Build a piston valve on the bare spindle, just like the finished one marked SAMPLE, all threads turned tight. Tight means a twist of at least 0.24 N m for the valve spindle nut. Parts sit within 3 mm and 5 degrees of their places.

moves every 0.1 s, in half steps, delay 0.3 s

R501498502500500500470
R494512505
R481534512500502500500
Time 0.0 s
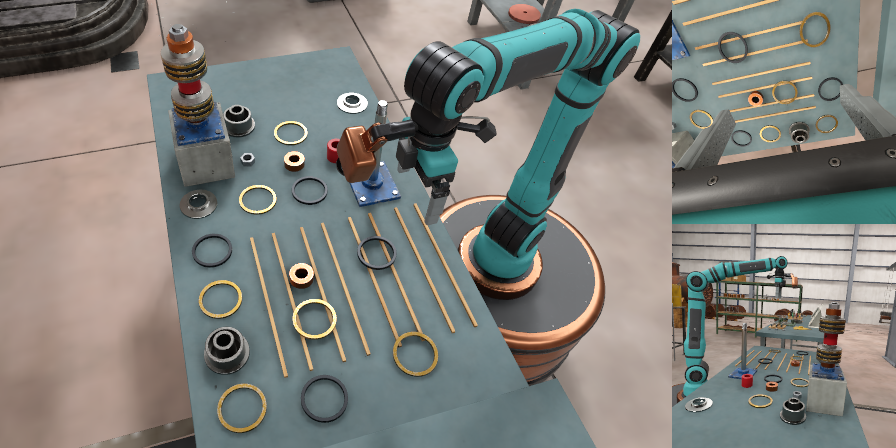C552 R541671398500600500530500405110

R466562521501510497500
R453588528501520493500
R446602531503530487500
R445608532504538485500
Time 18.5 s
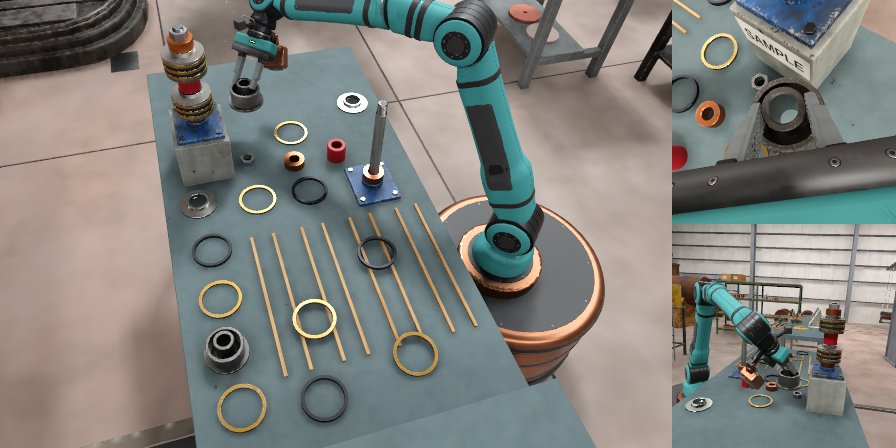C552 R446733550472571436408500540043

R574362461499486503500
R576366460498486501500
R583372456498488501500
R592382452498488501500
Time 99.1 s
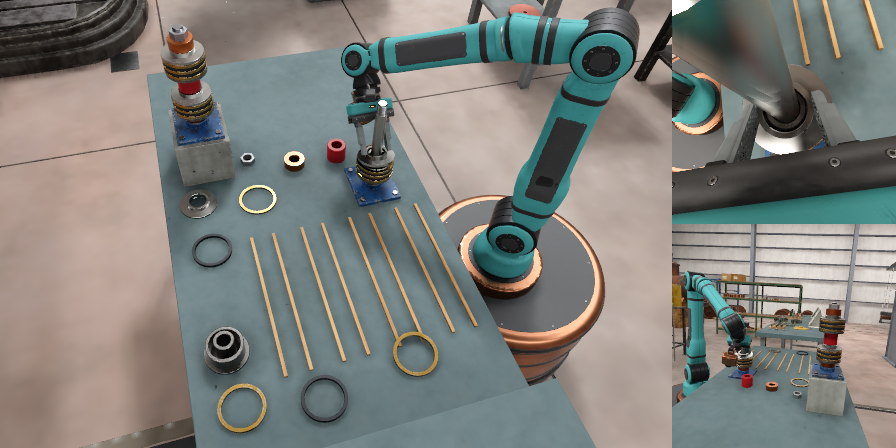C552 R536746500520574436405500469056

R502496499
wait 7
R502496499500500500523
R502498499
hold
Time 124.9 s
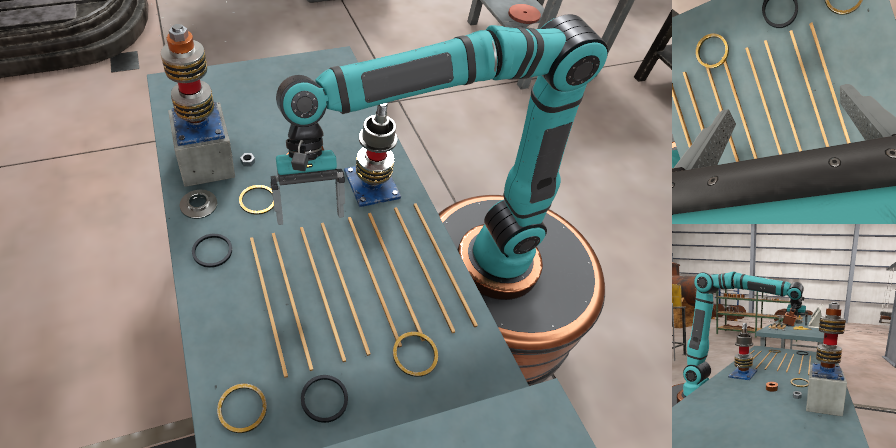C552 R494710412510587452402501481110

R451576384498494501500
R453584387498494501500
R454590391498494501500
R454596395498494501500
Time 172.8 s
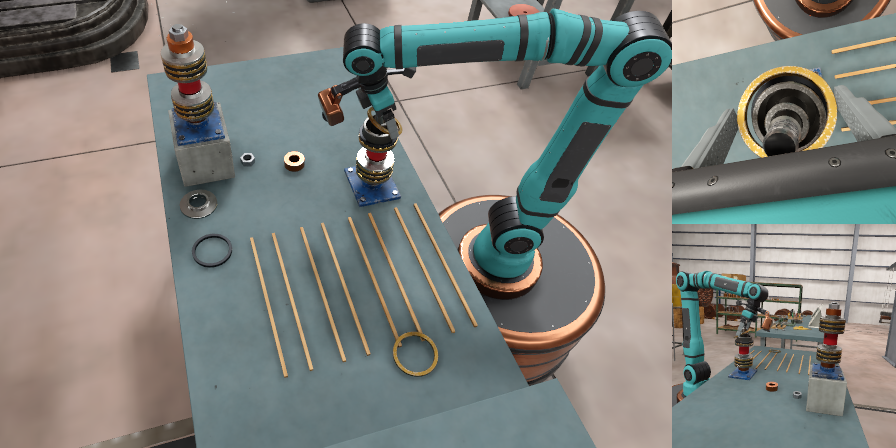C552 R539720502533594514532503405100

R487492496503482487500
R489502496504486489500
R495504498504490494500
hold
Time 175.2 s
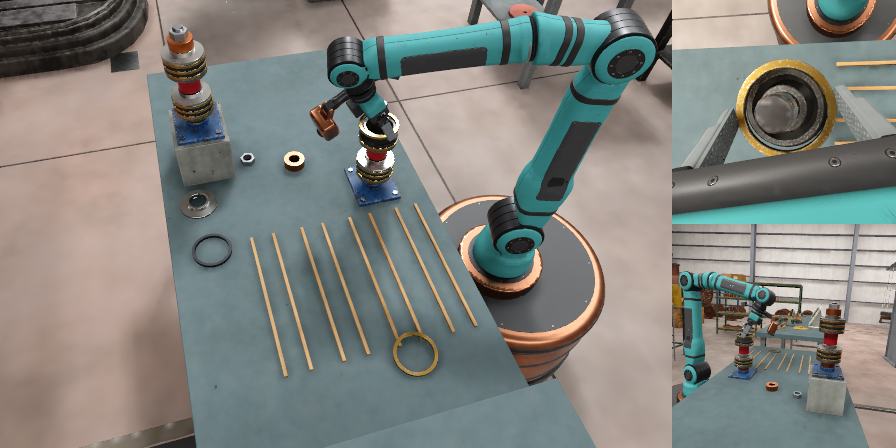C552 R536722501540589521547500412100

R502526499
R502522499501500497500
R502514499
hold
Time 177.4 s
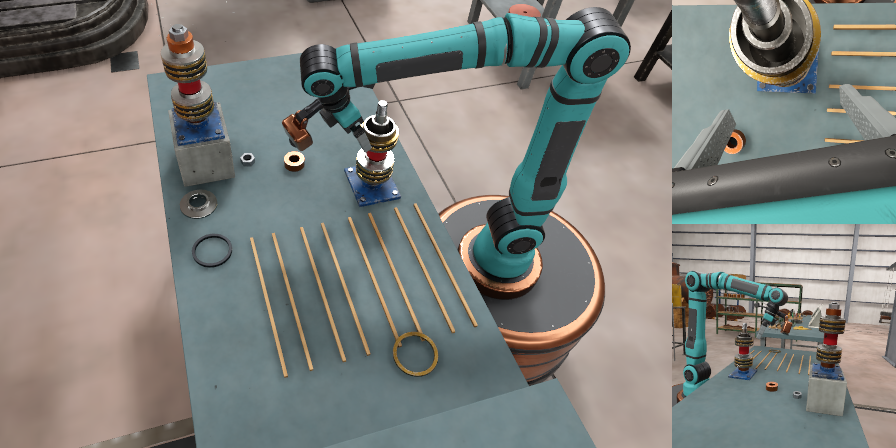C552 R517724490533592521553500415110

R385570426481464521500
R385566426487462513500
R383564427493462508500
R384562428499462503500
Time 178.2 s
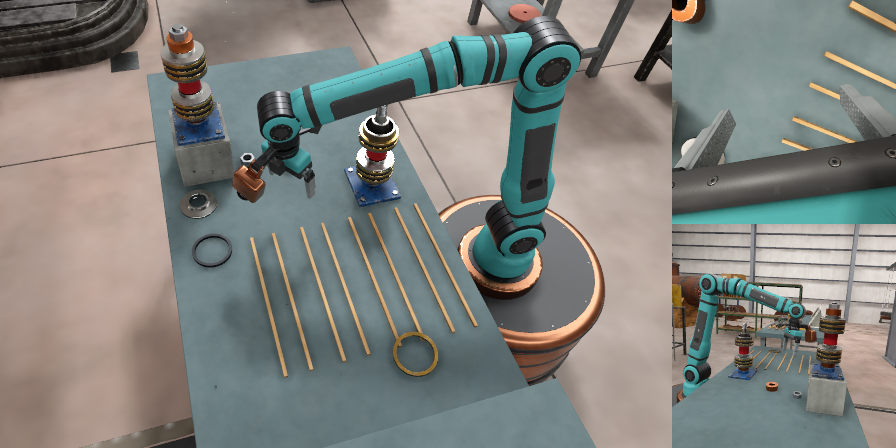C552 R480745468508599512581500441110

R394552441533466486500
R397550442534468487500
R398548444533472490500
R404546447530476492500
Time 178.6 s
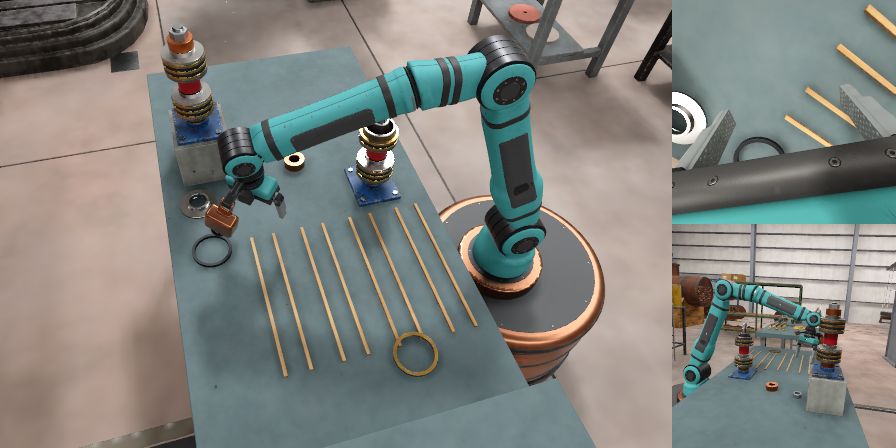C552 R462755458510597523591500459110

R413542452522482496500
R428536458514490497500
R442528464509494500500
R462516479
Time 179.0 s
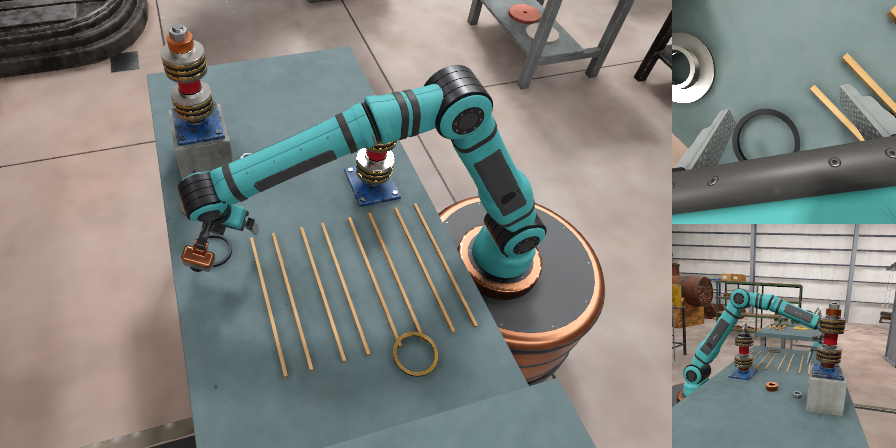C552 R445763449512590542597500474110

R481508489
hold
hold
hold
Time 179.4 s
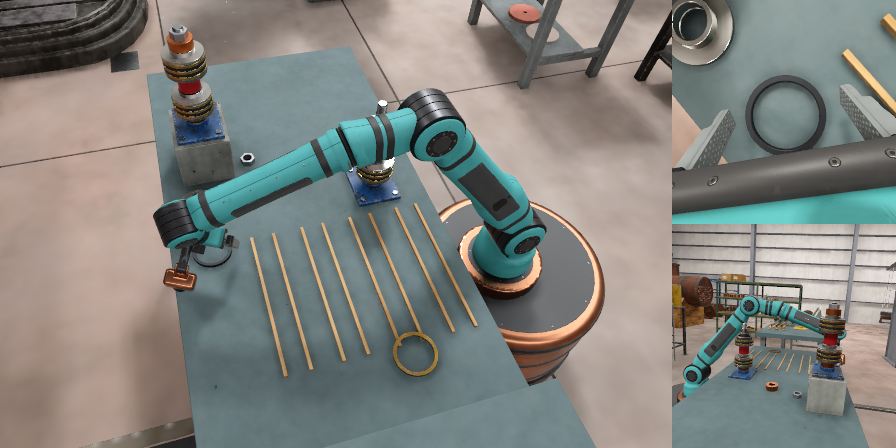C552 R435769443511587549598500479110

R502506499
R501514497
R501522497
R501524497
R502526499
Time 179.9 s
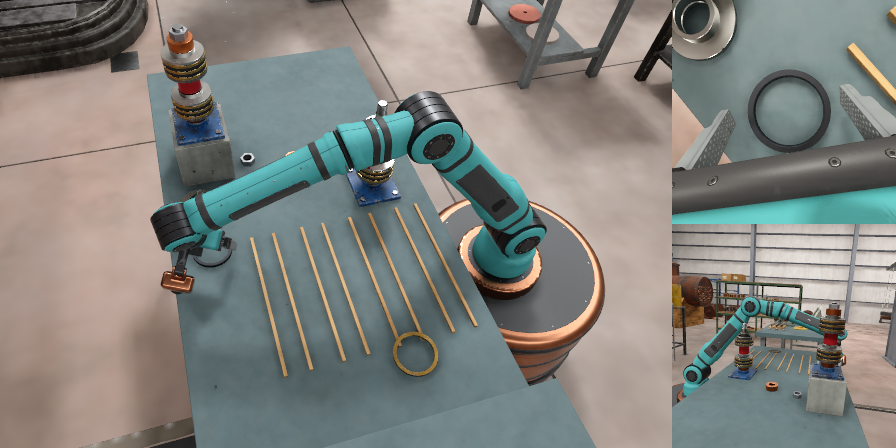C552 R434769443510587549598500479110

R503524501
R503516501
hold
hold
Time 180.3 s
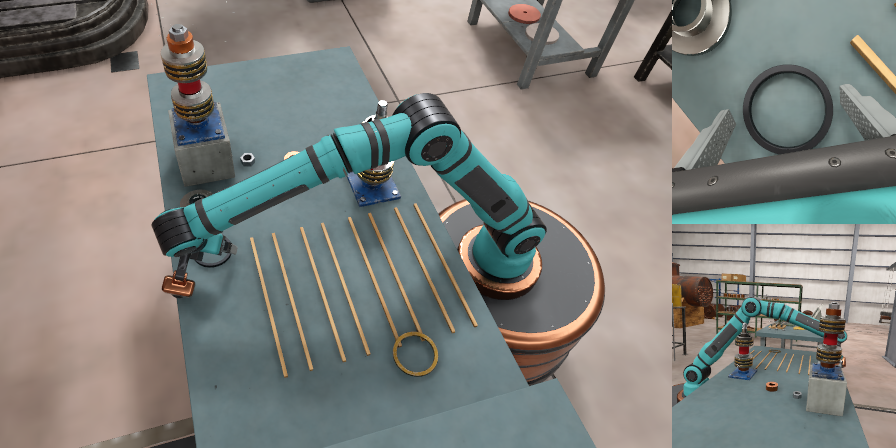C552 R434773442510587549598500479110

hold
R500498500500500500472
hold
hold
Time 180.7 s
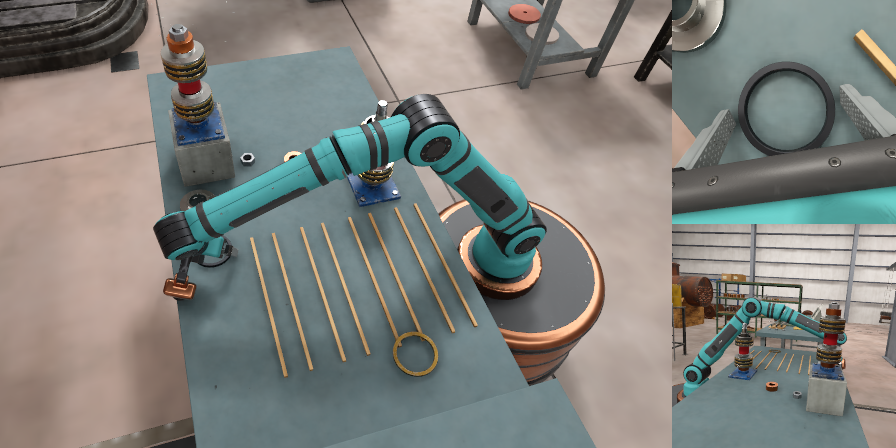C552 R434776442510587549598500479110

hold
R503498501
hold
R503494501
R504472503
R509444504
R520410513
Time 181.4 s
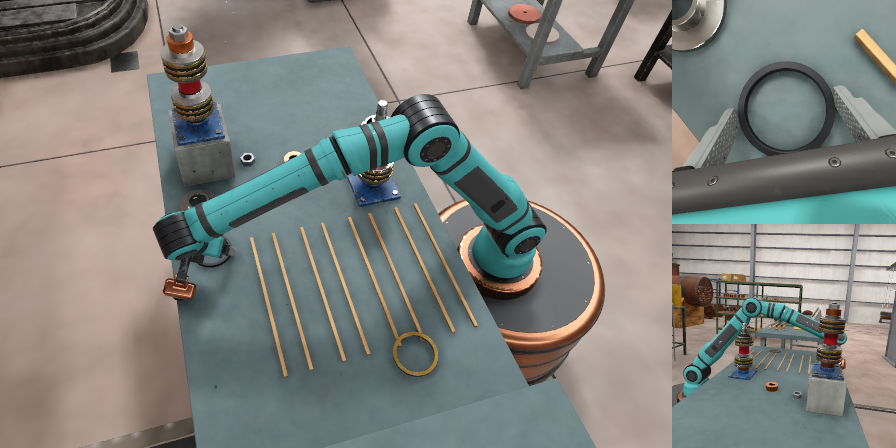C552 R434776442510587549598500479098

R534388519
R545376527
R554368531
R558368536
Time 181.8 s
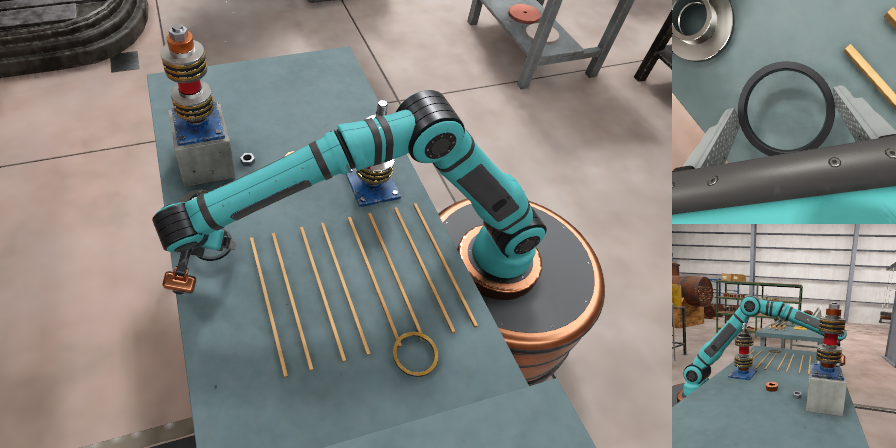C552 R435767443510587549598500479098

R561370537
R563370538
R567372540
R570374541
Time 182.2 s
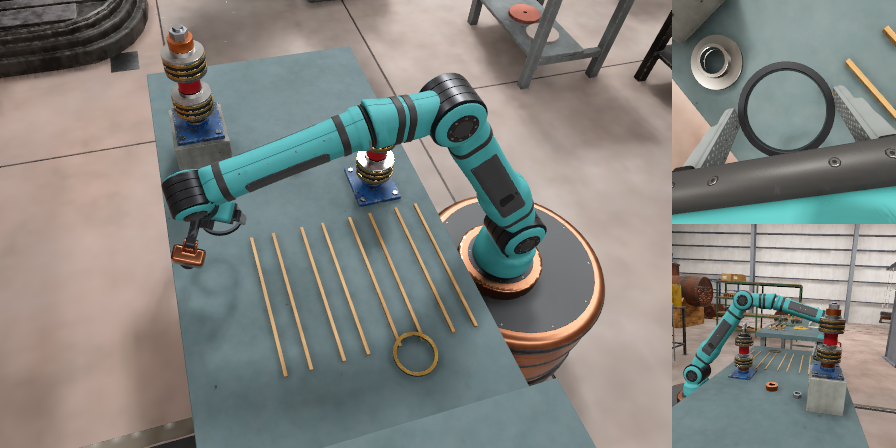C552 R443747448510587549598500479098

R573376544
R576380545
R580384547
R586392551
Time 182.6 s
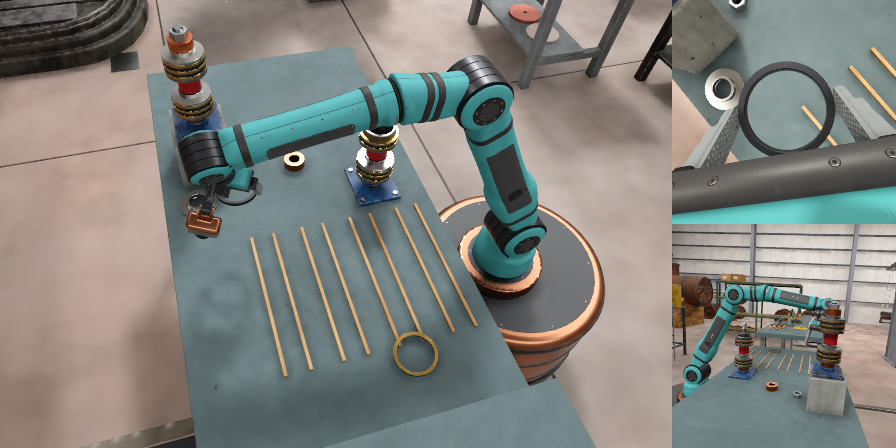C552 R454727454510587549598500479098

R593400556
R602414561
R609428566
R617448569
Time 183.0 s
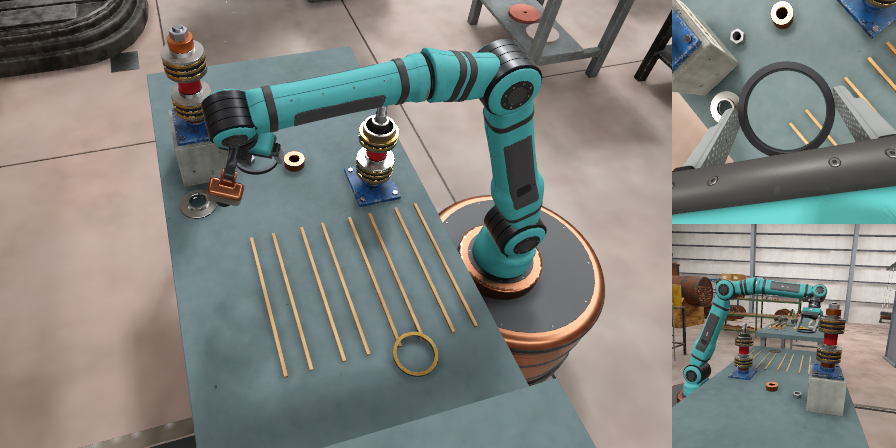C552 R466710461510587549598500479098

R622464571
R626480573
R627488575
R625494576
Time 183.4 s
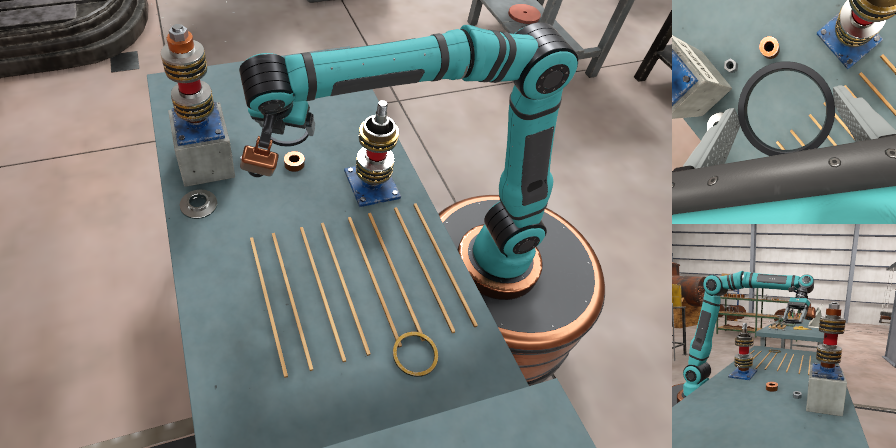C552 R484699472510587549598500479098

R626496573
R626498573
R627498575
R627498575
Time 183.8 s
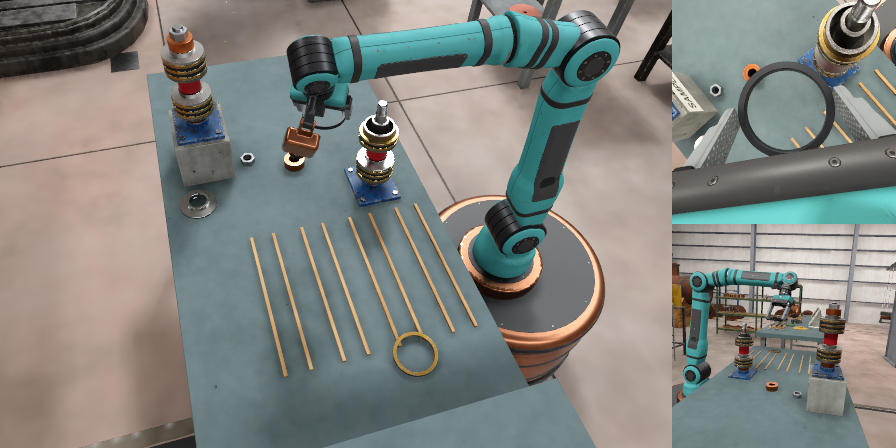C552 R503697483510587549598500479098

R623504573
R603532558
R575564543
R543586523
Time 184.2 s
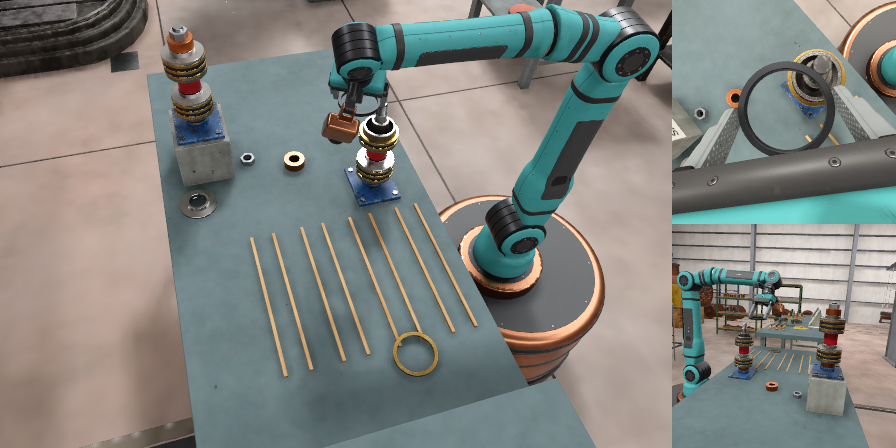C552 R524698495510587549598500479098

R521592512
R509584504
R504568500
R502544499
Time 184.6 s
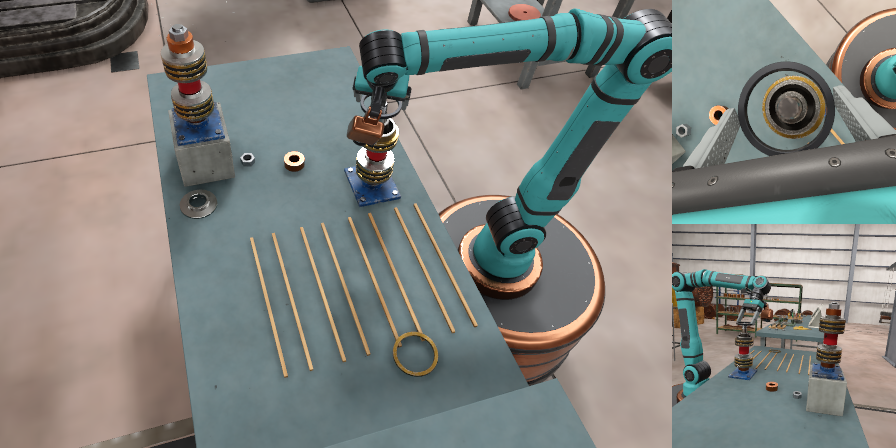C552 R535707502510586549598500479098

R502522499
hold
hold
hold
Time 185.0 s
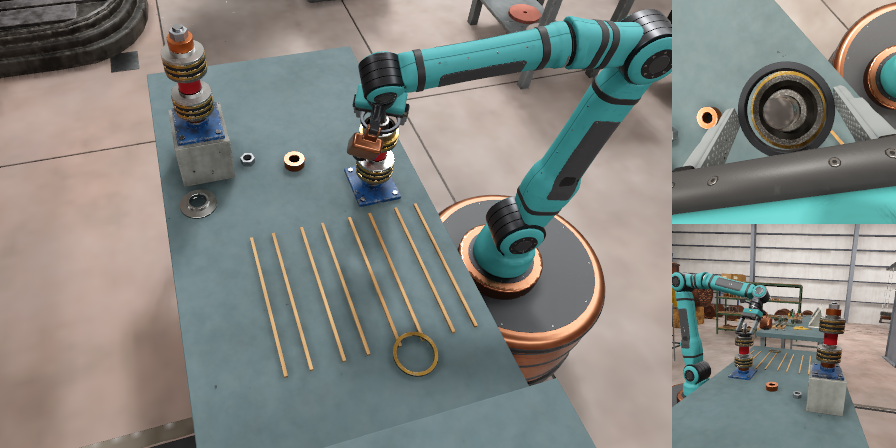C552 R536718502511586549598500479098

R503504501
R504510500
R504518500
R503522501
R503524501
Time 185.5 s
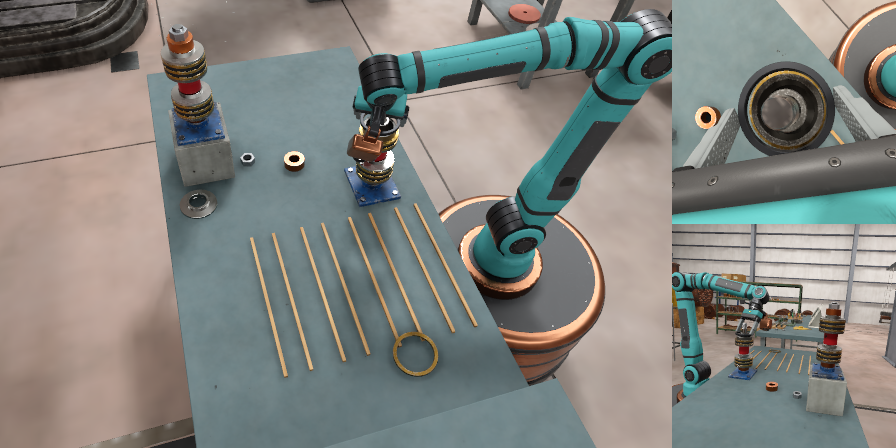C552 R536719502510587549598500479098

R503524501
R502518499
hold
hold
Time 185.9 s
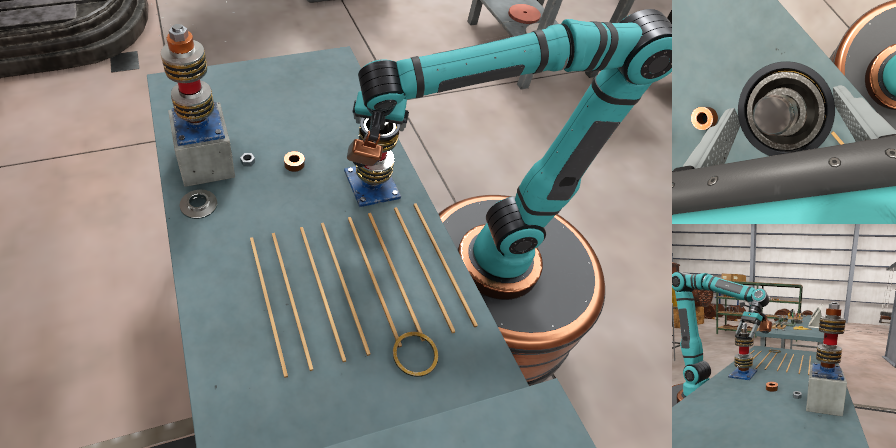C552 R536723502510587549598500479098

hold
hold
R503498501500500500513
hold
hold
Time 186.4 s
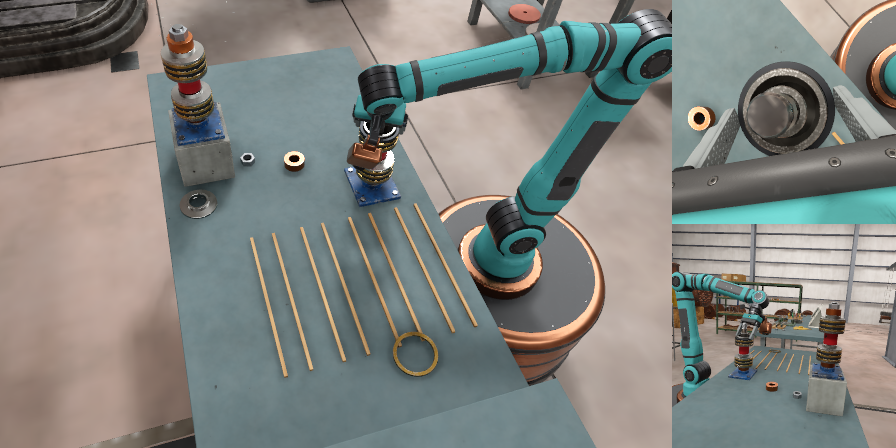C552 R536725502510587549598500479098

hold
R499486494
R497464481
R497448459
R500444433498502501500
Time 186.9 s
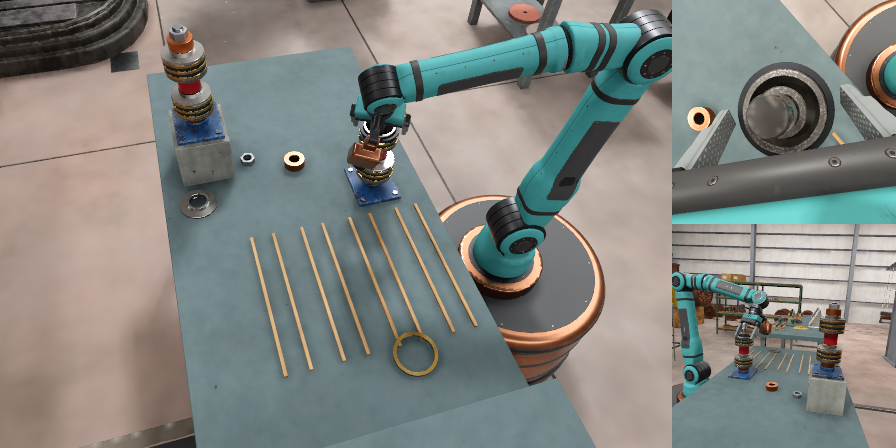C552 R536725502511587549598500479110

R507464407496506500500
R515498387494512501500
R522532377490520503500
R528554372487528504500
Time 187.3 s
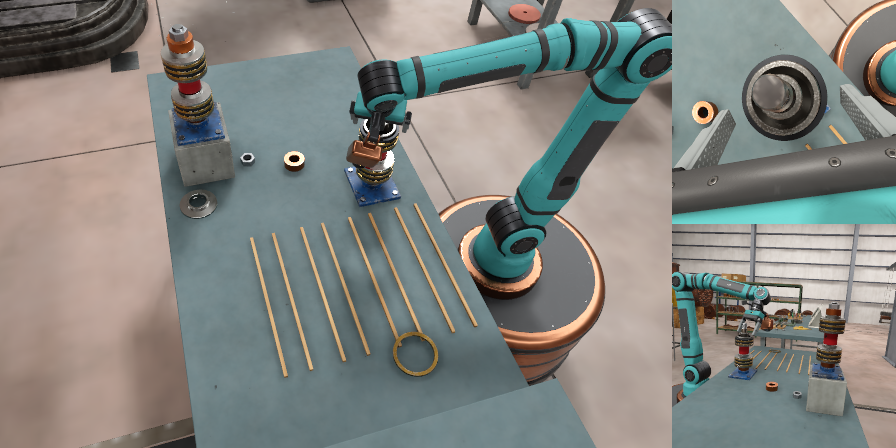C552 R535719497510587549598500479110

R530566371484534504500
R531570370480538505500
R531572370481540507500
R530570369479540508500
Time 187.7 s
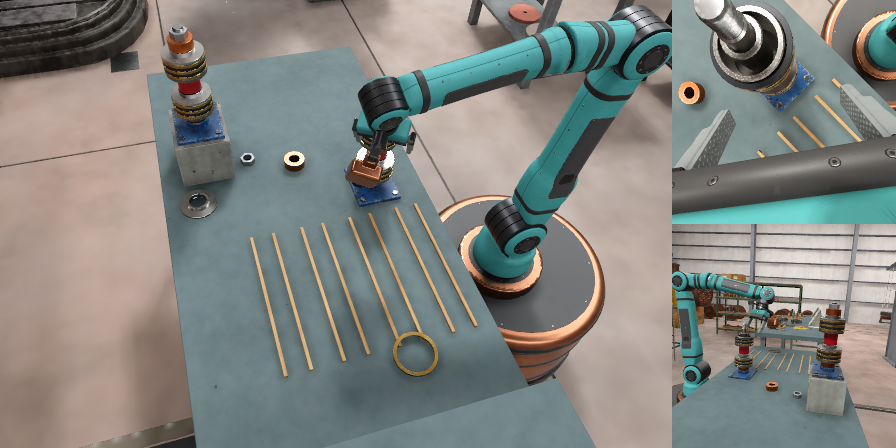C552 R537721479513589544595501470110

R530566367480540510500
R527564366480540510500
R527562366481540512500
R526560364482540513500
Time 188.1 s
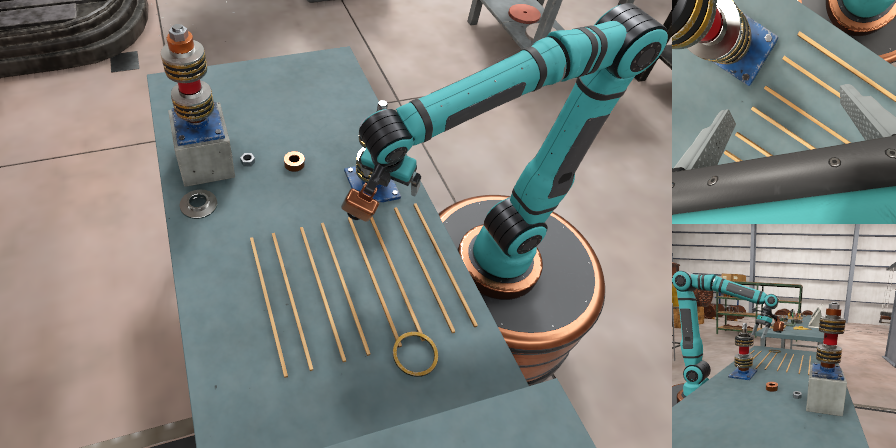C552 R541732458518593533587501451110

R526558364482540513500
R525556362483540515500
R523558363485542514500
R524558365486542516500
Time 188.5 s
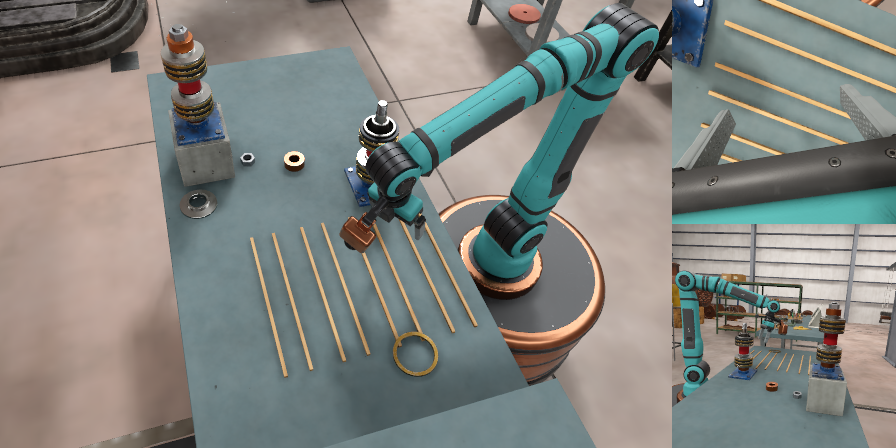C552 R545742437517596521575501434110

R522558366486540516500
R522556366487540518500
R523554368488538517500
R522554370489534514500
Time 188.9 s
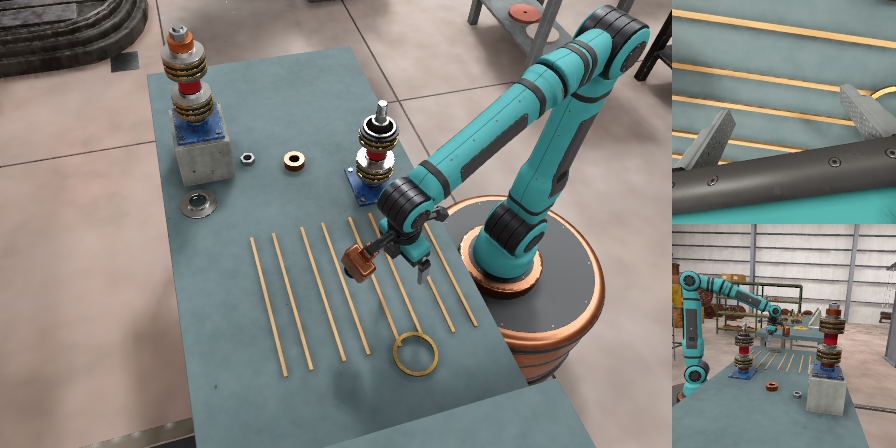C552 R548752415512599510558501419110

R521552380491528513500
R520546392494522510500
R516538407495514507500
R515532423
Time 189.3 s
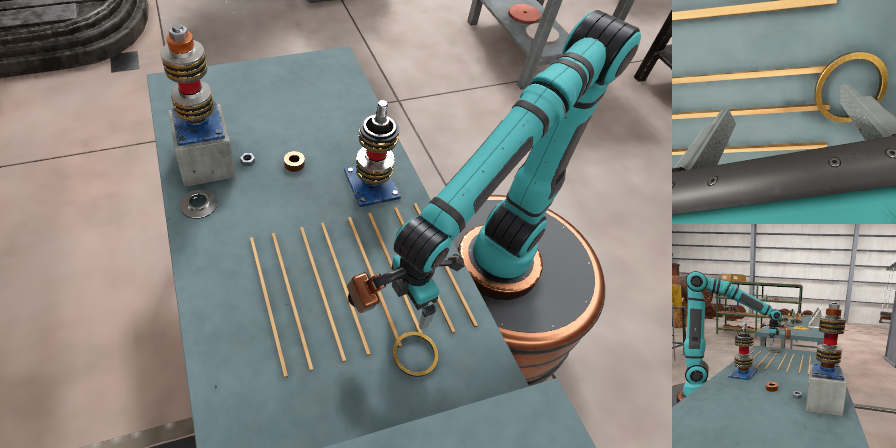C552 R551761394504600503541501409110

R511522445496504502500
R506512468
R504504487
hold
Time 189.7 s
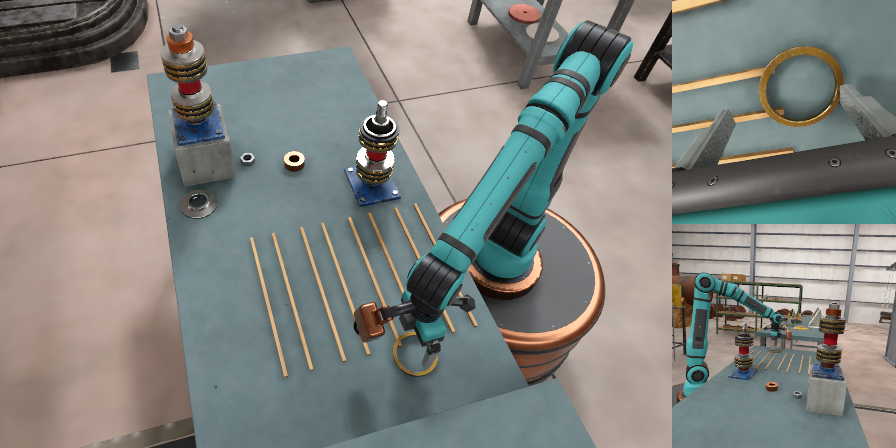C552 R554767378500600501532501405110

hold
hold
hold
hold
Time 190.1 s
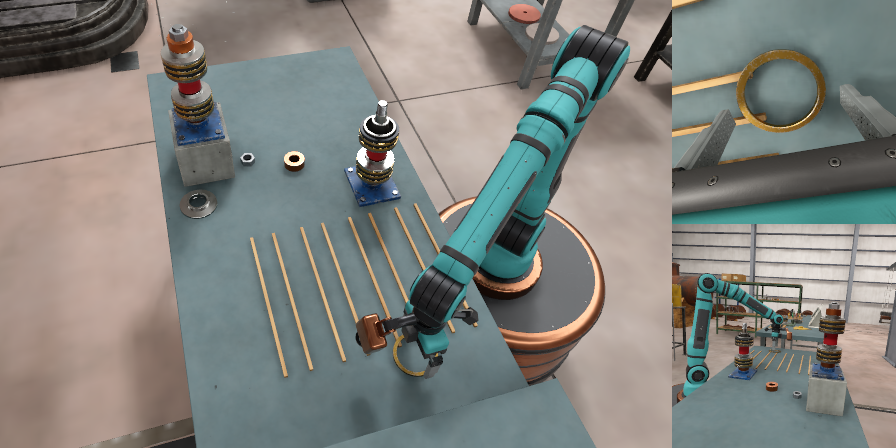C552 R555769374500600500531500405110

R499496503
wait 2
R500504504505492506500
R501510506510482511500
R501516506512478514500
R500520504511480513500
R500524504
R499524503504494504500
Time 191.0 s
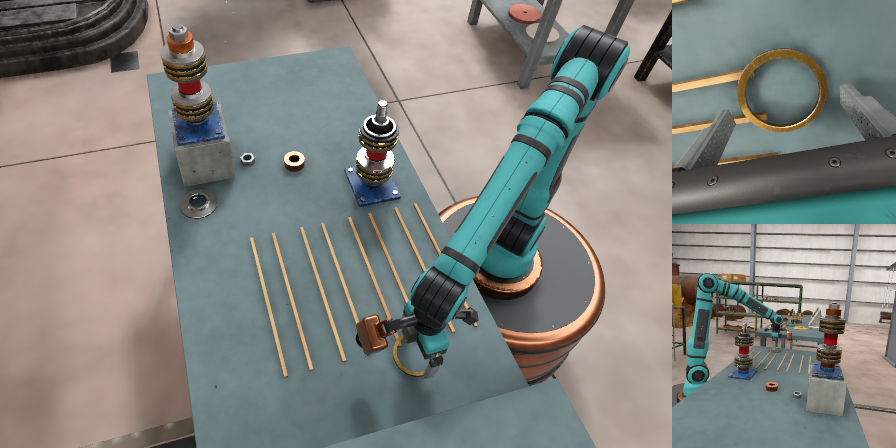C552 R554770374497600502534503406110

R501516502
R501508502
hold
hold
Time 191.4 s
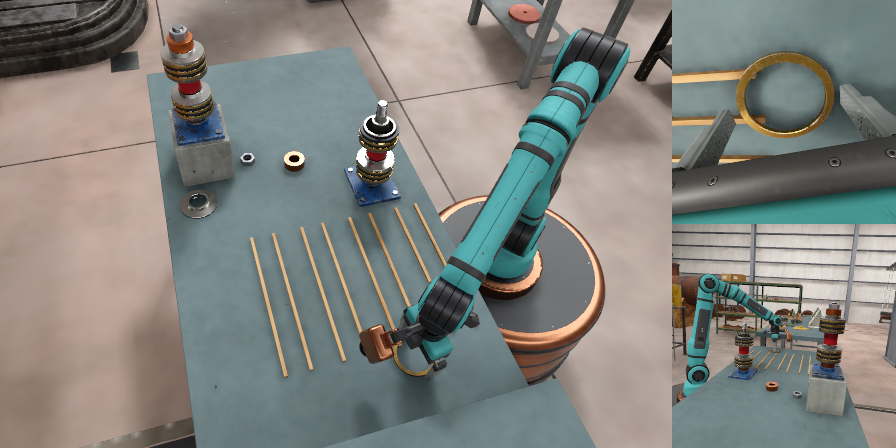C552 R554774375492599506542509409110

hold
R501496502500500500474
hold
hold
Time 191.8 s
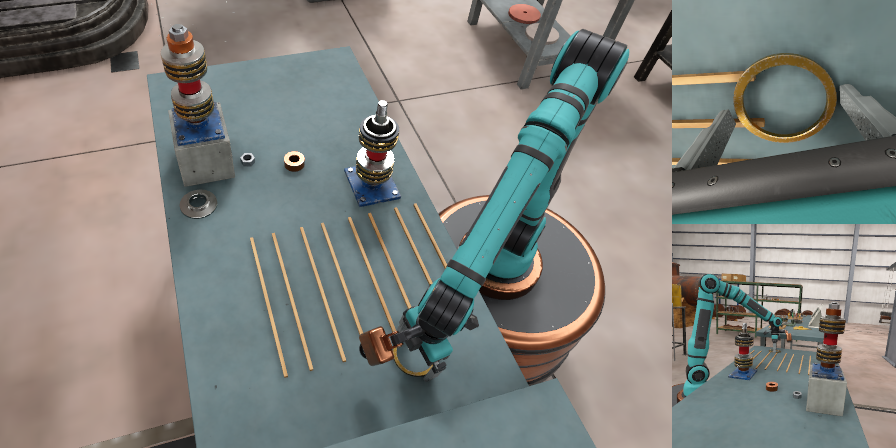C552 R554775375491599507542510410110

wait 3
R501492502498500501500
R502472504496500500500
R500444509492500497500
R498412523491500496500
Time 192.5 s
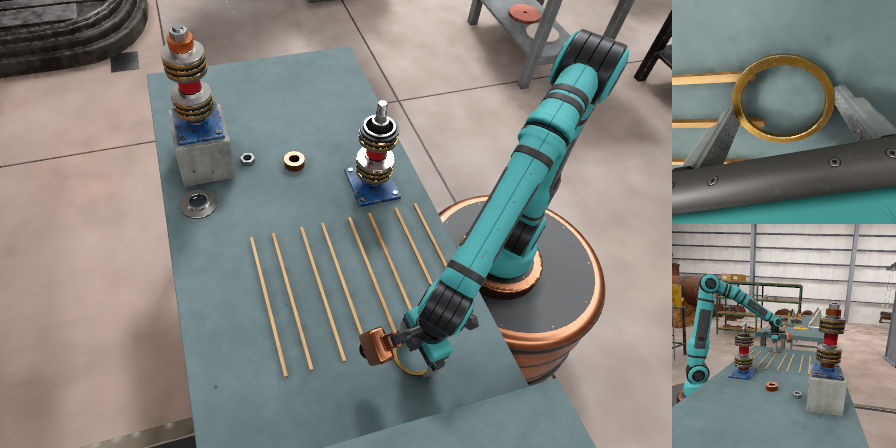C552 R554775375491599507542510410100

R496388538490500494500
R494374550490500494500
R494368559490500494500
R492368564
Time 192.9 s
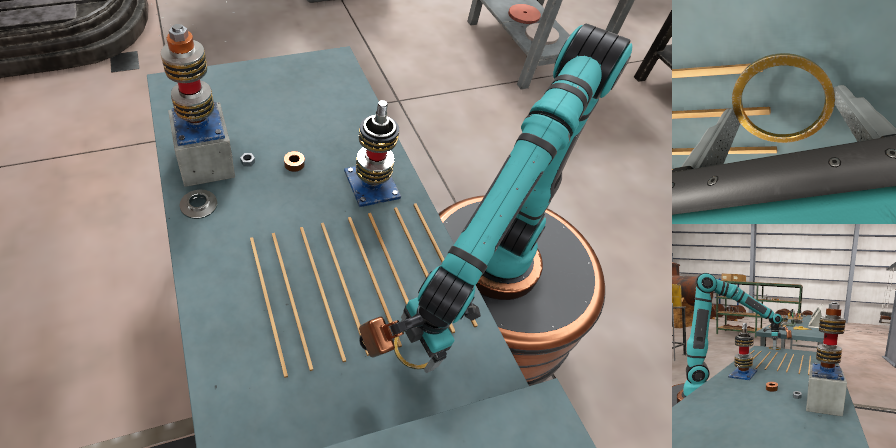C552 R554767376493600503542506409100

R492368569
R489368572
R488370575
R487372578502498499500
